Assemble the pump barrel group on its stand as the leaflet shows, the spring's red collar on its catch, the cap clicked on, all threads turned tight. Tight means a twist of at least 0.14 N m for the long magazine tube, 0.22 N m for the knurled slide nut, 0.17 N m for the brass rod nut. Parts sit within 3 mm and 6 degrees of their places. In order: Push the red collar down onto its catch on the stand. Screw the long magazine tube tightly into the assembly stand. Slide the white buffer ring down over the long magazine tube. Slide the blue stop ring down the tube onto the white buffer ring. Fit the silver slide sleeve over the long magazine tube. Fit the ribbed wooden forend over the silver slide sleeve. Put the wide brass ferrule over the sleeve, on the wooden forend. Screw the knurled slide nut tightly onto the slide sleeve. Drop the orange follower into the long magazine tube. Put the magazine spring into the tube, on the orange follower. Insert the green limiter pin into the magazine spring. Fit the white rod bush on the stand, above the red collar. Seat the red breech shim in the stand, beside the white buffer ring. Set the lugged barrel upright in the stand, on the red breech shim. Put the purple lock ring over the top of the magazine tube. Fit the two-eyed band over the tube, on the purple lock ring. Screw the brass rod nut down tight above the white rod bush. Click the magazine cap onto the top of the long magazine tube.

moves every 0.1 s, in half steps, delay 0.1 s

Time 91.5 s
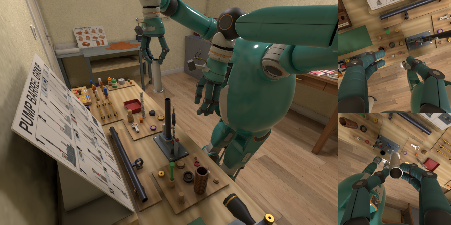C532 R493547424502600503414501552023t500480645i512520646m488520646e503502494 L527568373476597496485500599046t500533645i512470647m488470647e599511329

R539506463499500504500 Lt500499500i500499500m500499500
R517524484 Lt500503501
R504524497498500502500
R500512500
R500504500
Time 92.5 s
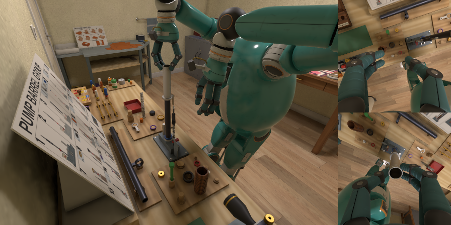C532 R500551417499600501414498552023t500480645i512520646m488520646e504503491 L527568373476597496485500599044t500531645i512470647m488470647e599511329

R500500500
hold
hold
hold
R502502500
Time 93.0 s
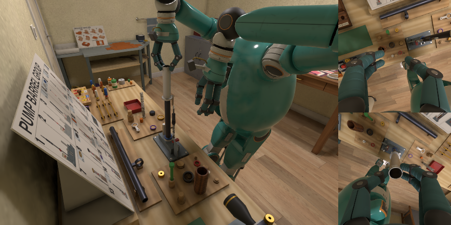C532 R500552417499600501414498552023t500480645i512520646m488520646e504503491 L527568373476597496485500599044t500531645i512470647m488470647e599511329

R502508500498500500500
R502510500
R500508500
hold
hold
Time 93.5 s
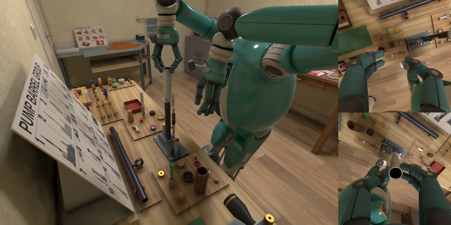C532 R500554417499600500414499552023t500480645i512520646m488520646e503504491 L527568373476597496485500599044t500531645i512470647m488470647e599511329

hold
R502524500e498502502
R500550500
R500566502
R500572500500502500500
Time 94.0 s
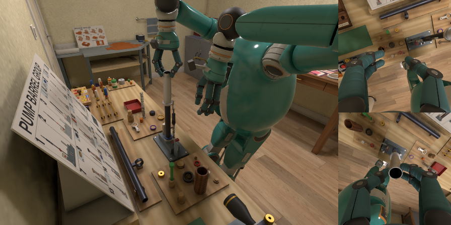C532 R500561417499600500414499552023t500480645i512520646m488520646e501507492 L527568373476597496485500599044t500531645i512470647m488470647e599511329

R500574500
R500576500
R502576500
R502576500
R500574500
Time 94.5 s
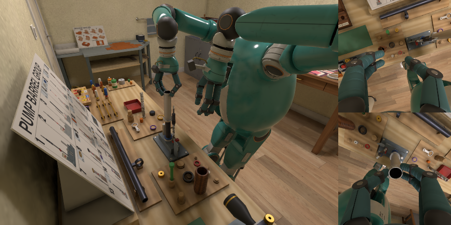C532 R501582417499600501415499552022t500480645i512520646m488520646e497518492 L527568373476597496485500599044t500531645i512470647m488470647e599511329

R500572500
R500560500
R500546500
R500534500
R500526500t500510496i500491497m500491497
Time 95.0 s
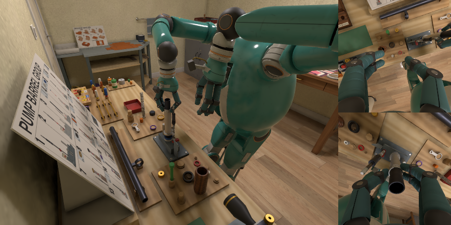C532 R501599417499600501415499552022t500480645i512520646m488520646e496526490 L527568373476597496485500599044t500531645i512470647m488470647e600511329

R500512500t500504499i500497499m500497499
Rt500499500i500501500m500501500
Rt500498500i500502500m500502500
Rt500497500i500503500m500503500
hold
